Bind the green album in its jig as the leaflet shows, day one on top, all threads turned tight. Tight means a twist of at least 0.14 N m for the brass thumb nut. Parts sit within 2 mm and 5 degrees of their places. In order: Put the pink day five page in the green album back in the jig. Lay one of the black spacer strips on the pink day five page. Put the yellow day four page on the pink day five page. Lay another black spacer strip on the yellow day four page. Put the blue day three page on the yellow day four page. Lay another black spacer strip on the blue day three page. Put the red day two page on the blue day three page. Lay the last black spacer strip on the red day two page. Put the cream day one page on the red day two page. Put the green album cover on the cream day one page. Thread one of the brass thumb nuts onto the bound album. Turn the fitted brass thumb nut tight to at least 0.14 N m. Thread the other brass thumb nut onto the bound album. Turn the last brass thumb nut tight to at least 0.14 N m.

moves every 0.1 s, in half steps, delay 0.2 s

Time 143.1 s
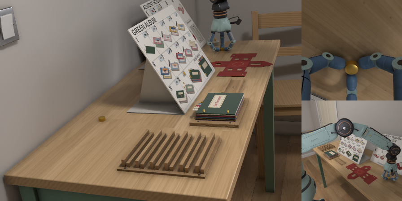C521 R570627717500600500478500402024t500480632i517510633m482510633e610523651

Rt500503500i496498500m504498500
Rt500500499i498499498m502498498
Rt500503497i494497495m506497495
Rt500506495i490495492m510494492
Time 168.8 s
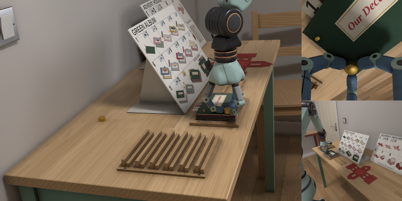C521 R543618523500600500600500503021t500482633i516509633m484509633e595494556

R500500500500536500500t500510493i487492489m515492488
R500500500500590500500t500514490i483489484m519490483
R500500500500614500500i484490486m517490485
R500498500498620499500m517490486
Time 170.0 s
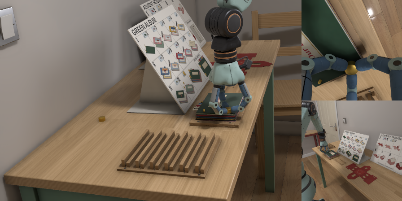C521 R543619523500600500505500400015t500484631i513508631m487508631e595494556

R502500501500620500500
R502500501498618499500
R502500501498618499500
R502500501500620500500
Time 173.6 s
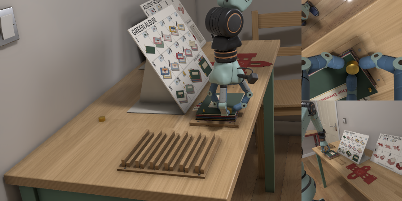C521 R543619523500600500403500476028t500478633i519511633m481511633e595493556

R500500500500382500500
R500500500500382500500
R500500500502380501500
R500500500502380501500
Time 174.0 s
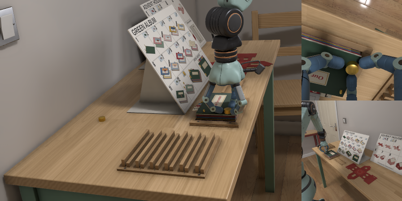C521 R543618523500600500449500414028t500478633i519511633m481511633e595493556

R501500498502380501500
R500498500502382501500
R500498500500382500500
R500500500500382500500
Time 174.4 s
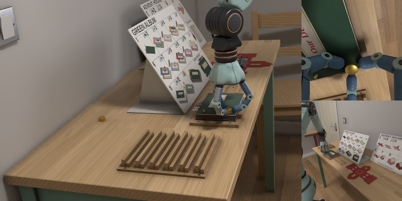C521 R543618523500600500546500411028t500478633i519511633m481511633e595493556

R500500500502380501500t500505500i496498500m505498500
R500500500502380501500
R500500500500388500500t500505500i496497500m505497500
R500500500500424500500t500499500i496497500m504497500
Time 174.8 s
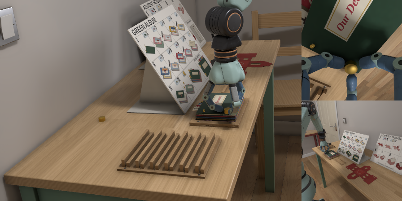C521 R544618523500600500598500480026t500479633i518511633m482510633e595493556

Rt500503497i495497496m505497496
R500500500500536500500t500509494i488493491m513493490
R500500500500590500500t500511493i487493489m514493488
R500500500500614500500i487493490
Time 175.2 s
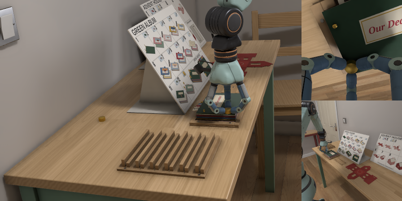C521 R544618523500600500593500536018t500482632i514508633m486508633e595493556

R500500500498618499500t500511493i485492488m514491488
R499500502498620499500t500512492i484491487m516490487
R499500502500620500500t500513492i483490486m517490486
R499500502500620500500t500512492m516490486
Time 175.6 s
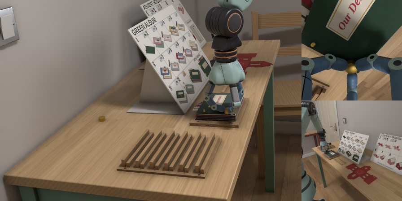C521 R543618523500600500592500461015t500484631i514508631m487508631e595493556

R500500500498620499500i484490487m516490487
R502500501498618499500
R501500503498618499500t500511493i485491488m515490488
R501500503500618500500
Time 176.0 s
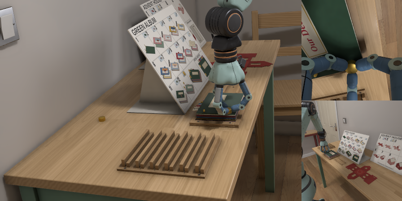C521 R543618523500600500527500404015t500484631i514508631m488508631e595494556

R502500501500618500500
R502500501498618499500t500510493m514490488
R502500501498618499500
R502500501498620499500m513490489
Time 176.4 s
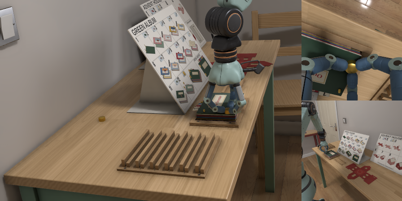C521 R543618523500600500452500413015t500484631i514508632m488508631e595494556

R502500501500618500500t500511492i483491486m515489487
R502502501500602500500t500512492i482491485m516488486
R503502499500588500500i481492484m515486485
R503504499498582499500
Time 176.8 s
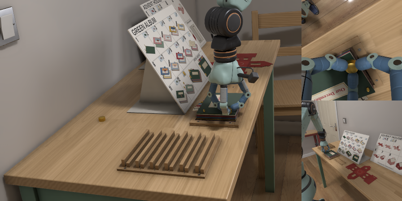C521 R543618523500600500400500493015t500484631i515506632m488510631e595494556

R501504498498578499500i480492484
R501504498500564500500
R501504498500548500500i480493484m514485485
R501504498500542500500m514484485
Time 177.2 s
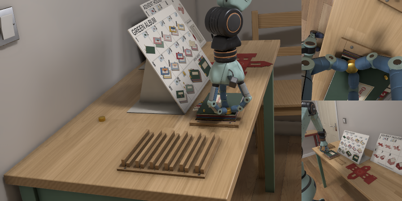C521 R543618524500600500415500553015t500484631i515506632m489510631e595494556

R501504498500542500500
R501504498500542500500
R500504500500542500500
R500504500500542500500i479494484m514483485
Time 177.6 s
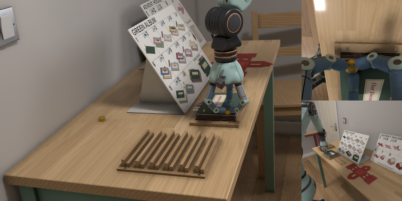C521 R543618523500600500438500578015t500484631i515506632m489510631e595494556

R500504500498542499500
R500504500498542499500
R500504500500542500500i478496484m512481485
R501504498500542500500
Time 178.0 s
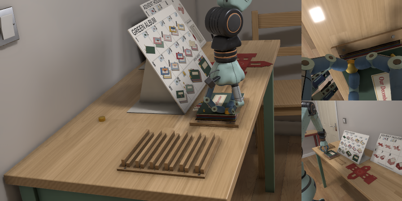C521 R543618523500600500461500592016t500484631i515505632m489511631e595494556

R501504498500542500500
R500504500500542500500i478497484m511479485
R500504500500542500500
R500504500500544500500
